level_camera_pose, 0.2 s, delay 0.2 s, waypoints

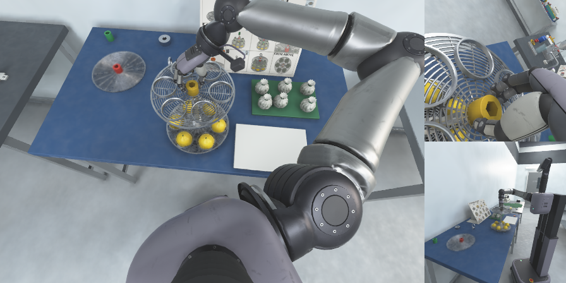R -55 401 334, 0 100 0, -98 0 -19, 25, tips 13 21 104, 20 59 105, 5 58 105, -8 36 47. Base. Head -24 67. Camera 643, 0 92 39, 100 0 0
R486600334500600500402500481025t500500500i500500500m500500500r500500500 B500500500 E500500

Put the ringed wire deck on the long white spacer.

R486601333501600500402501480011t503531488i498486496m500483493
